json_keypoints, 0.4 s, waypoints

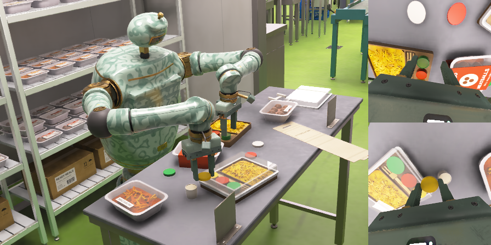R 594 -259 72, 0 0 -100, -47 -88 0, 42. L 468 58 72, -5 1 -100, 7 -100 -1, 59. Base. Camera 1322 -1128 721, -62 68 -38, 76 64 -9
{"right": {"points": [593.0, -259.3, 192.0, 608.1, -232.3, 72.0, 579.0, -286.7, 72.0]}, "left": {"points": [473.2, 57.5, 191.8, 470.5, 18.6, 71.6, 464.9, 97.6, 72.3]}, "base": [0.0, 0.0, 0.000]}

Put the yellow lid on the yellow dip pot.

{"right": {"points": [498.1, -139.7, 194.7, 510.6, -113.3, 74.7, 485.0, -166.0, 74.7]}, "left": {"points": [577.5, 26.9, 180.5, 577.8, -12.5, 60.5, 577.0, 66.8, 60.6]}, "base": [-0.1, 0.1, 0.000]}
